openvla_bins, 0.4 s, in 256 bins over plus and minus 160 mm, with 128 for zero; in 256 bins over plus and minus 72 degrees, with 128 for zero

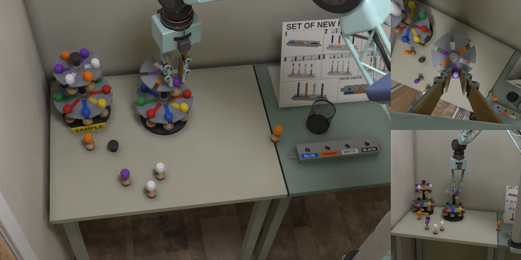R -61 -165 1630, -5 56 82, 90 -33 27, 28. Camera 2296, 5 -57 -82

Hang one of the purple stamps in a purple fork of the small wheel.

129 128 131 128 125 124 60
